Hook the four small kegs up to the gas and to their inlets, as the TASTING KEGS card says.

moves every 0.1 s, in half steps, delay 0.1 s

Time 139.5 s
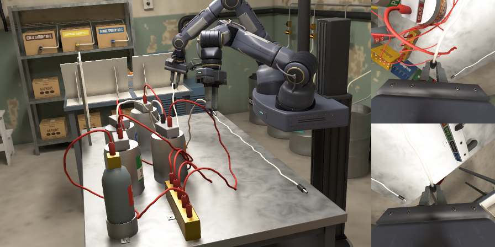C518 R477614748478596515408474529015e551513719 L513598580492594468568529568015e539547674

R462456486472516509500 L437476588516484520500
R452464484472518509500 L436478590517482523500
R445470483471518511500 L436478590517482523500
R441476483471518511500 L436476590515484522500
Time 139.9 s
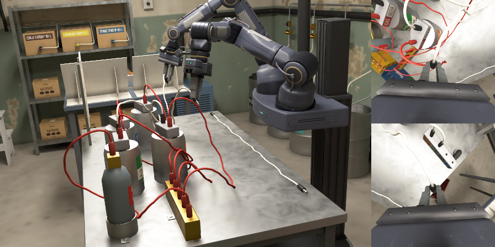C518 R468606745472596499414476546015e551511727 L500593599480595477554530579015e544545682

R441478483473516512500 L437476588515484522500e521508532
R437480481473516512500 L438476589517484523500e520508530
R436480483473516512500 L439476585516484520500e519506527
R438480484471518511500 L438474587516484520500e520506525
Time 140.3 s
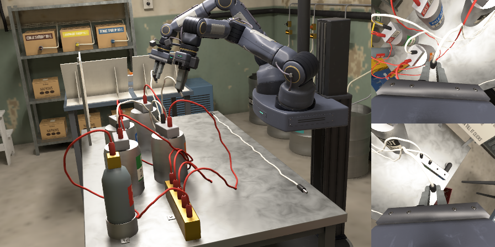C518 R454602742463592484423480560015e546514733 L486588618468593484539528588015e550546689

R438478484471518511500 L438474587515484522500e519510524
R439478482473516512500 L438474587517484523500e517512523
R439476482473516512500 L438474587517484523500
R438476484471518511500 L438476587517482523500
